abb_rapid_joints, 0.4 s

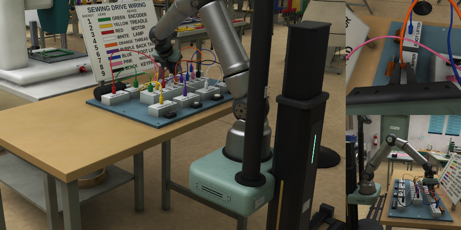R joints -1 26 -16 99 -39 44 88, 579 -234 71, 16 -59 -79, -97 -26 0, 12. Torso joints 343. Base. Camera -645 1133 539, 63 -70 -34, -74 -67 1
MoveAbsJ [-1.0,25.9,-16.4,99.3,-38.8,43.6,88.3], vmax, fine, tool0;
g_MoveTo 12.2;
Set_torso [342.6];
Set_base [0.0,0.0,0.0];

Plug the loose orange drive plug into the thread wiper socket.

MoveAbsJ [-1.4,27.3,-16.8,100.2,-39.5,41.8,89.9], vmax, fine, tool0;
g_MoveTo 0.0;
Set_base [0.0,-0.1,0.0];
